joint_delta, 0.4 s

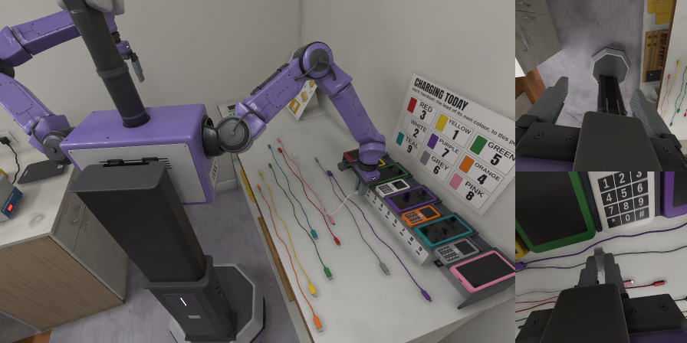R joints 139 44 -67 100 54 -40 -24, 150 -668 92, 0 0 -100, -97 -24 0, 15. L joints 156 43 60 107 97 121 -167, 388 173 488, 0 0 -100, 0 -100 0, 94. Torso joints 832. Base. Camera -519 -354 828, 73 7 -67, 2 -100 -9

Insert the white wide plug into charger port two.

R452568567435469535472485 L500501499500500500499500 B500500500
